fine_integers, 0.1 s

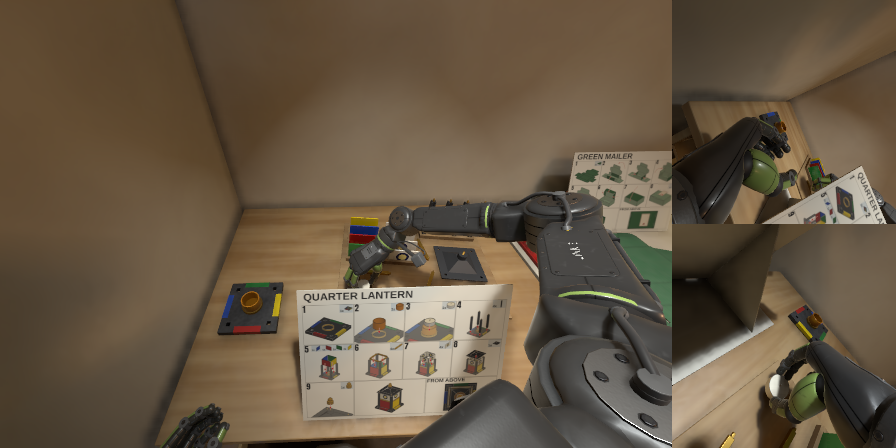R 441 -302 72, 1 0 -100, 14 99 0, 32, tips 15 22 124, 24 69 126, 6 69 125, -10 40 59, -21 39 54. L 271 98 152, 42 -90 8, -88 -39 26, 26, tips 15 -27 124, 21 -67 125, 4 -67 126, -12 -68 122, -27 -70 109. Base. Camera 94 -40 680, 67 -34 -66, -45 -89 0
44098,-30220,7184,2135,31225,40,3187,1479,2193,12433,2365,6876,12595,640,6883,12498,-954,3964,5902,-2107,3939,5352,27129,9833,15189,15015,-7009,13777,2559,1499,-2660,12438,2094,-6732,12503,411,-6706,12569,-1242,-6811,12172,-2745,-6982,10896,0,0,0

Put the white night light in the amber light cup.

45827,-25549,7795,2142,31307,105,1706,1580,3393,12231,2267,6182,12398,612,6550,12404,-959,4070,5681,-2103,4037,5223,27212,9887,15161,15013,-7004,13782,2547,1515,-2652,12443,2091,-6722,12551,414,-6698,12572,-1246,-6738,12174,-2737,-6966,10894,-12,-2,0
